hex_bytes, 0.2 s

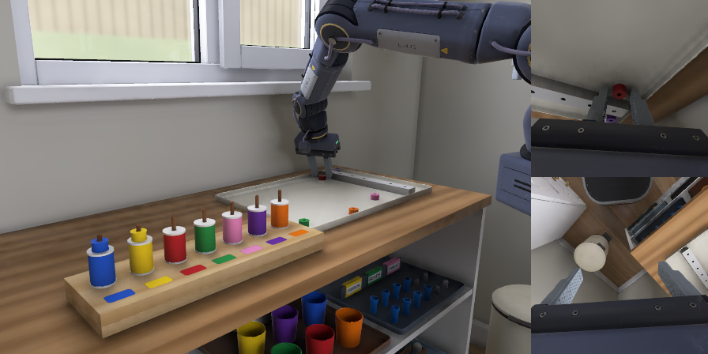R 602 -2 954, 0 100 0, -100 0 -8, 110. L 157 266 1168, 21 91 37, -87 0 49, 31. Base. Camera 289, 0 23 97, 100 0 0

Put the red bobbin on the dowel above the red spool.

80080080080080080000080380080F800800800D89800800800
